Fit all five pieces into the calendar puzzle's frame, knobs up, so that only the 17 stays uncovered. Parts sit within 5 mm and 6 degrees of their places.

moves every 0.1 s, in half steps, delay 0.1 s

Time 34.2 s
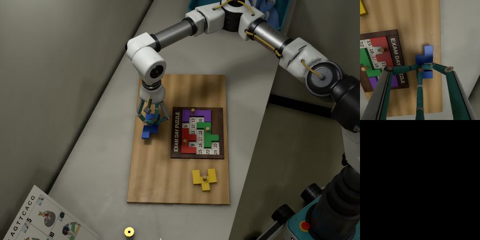C554 R478824485499600500423500564008t500491698i509506699m490506698e547756543

hold
hold
hold
R514488492501512501500
R529480484501526501500
R554478470500550500500m513494495
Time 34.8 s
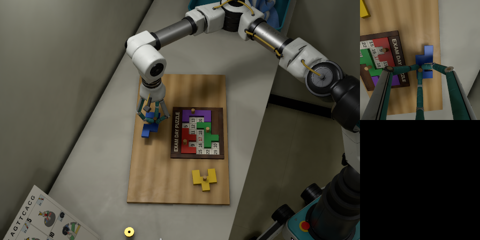C554 R478822485499600500425499566008t500491698i509506699m490506698e547756543

R577482456500570500500
R593490444501586499500
R600494440501596499500
R603496440501600499500i485492494m514492494
R603498440500600500500t500512496i483491493m516491493
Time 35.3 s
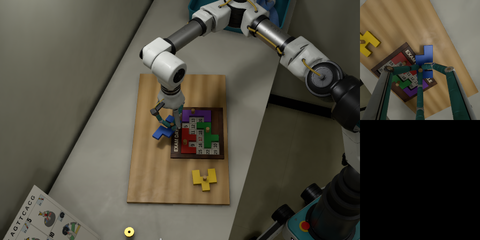C554 R495819476499600501470498595008t500491698i509506699m491506698e549753545

R606498441500600500500t500513495i481490492m518490492
R603498440500600500500t500514495i480489491m519490492
R597502443500594500500
R585510451501584499500
R562524464501560499500
